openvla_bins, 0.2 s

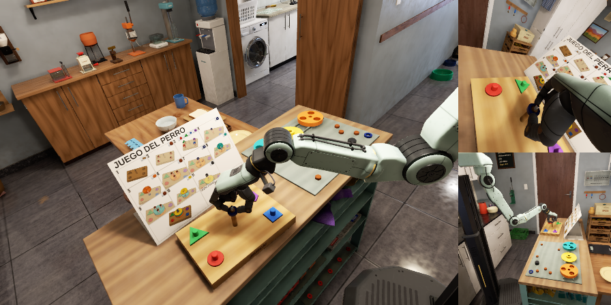R 11 175 763, 7 83 55, -97 -7 23, 12, tips 22 34 129, 23 77 131, 9 53 80, -14 51 71. Base. Camera 1590, -13 -79 -59

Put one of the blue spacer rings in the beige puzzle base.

129 136 134 128 128 128 0 128 128 128 128 128 128 128 128 128 128 128 128 128 128 128
